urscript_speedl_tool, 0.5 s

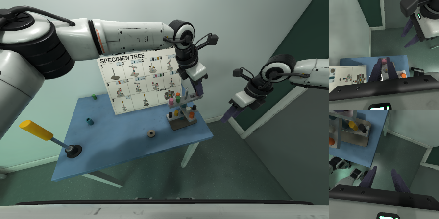R 302 416 303, -4 100 8, 90 0 44, 56. L 154 326 384, 44 89 15, 35 -1 -94, 19. Base. Head 0 50. Camera 1308, 0 76 65, 100 0 0

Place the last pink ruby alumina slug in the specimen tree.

speedl(in_tool([0.000, 0.000, 0.000, 0.00, 0.00, 0.00]), a=5) # right
rq_move(144) # right
speedl(in_tool([0.001, 0.000, 0.011, 0.00, -0.17, 0.01]), a=5) # left
rq_move(230) # left
set_base([0.000, 0.000, 0.000])
set_head([0.00, 0.00])
